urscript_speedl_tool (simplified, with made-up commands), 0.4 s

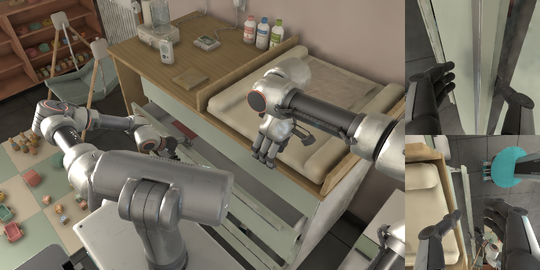R 164 604 528, 0 100 0, -74 0 -68, 40, tips 0 -30 145, 23 27 146, 0 27 146, -23 27 146. L -122 993 888, 53 76 37, 63 -64 43, 71, tips 0 47 145, 23 -42 147, 0 -42 147, -23 -42 147. Base. Camera 1639, -3 71 71, 100 4 0

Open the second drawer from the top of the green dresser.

right: speedl(in_tool([0.000, 0.000, 0.000, 0.00, 0.00, 0.00]), a=5)
right: rq_move(175)
right: set_thumb([0.000, 0.000, 0.000])
right: set_index([0.000, 0.000, 0.000])
right: set_middle([0.000, 0.000, 0.000])
right: set_ring([0.000, 0.000, 0.000])
left: speedl(in_tool([-0.023, -0.118, -0.115, 0.35, 0.02, -0.04]), a=5)
left: rq_move(141)
left: set_thumb([0.000, -0.007, 0.000])
left: set_index([0.000, 0.000, 0.000])
left: set_middle([0.000, 0.000, 0.000])
left: set_ring([0.000, 0.000, 0.000])
set_base([0.000, 0.000, 0.000])
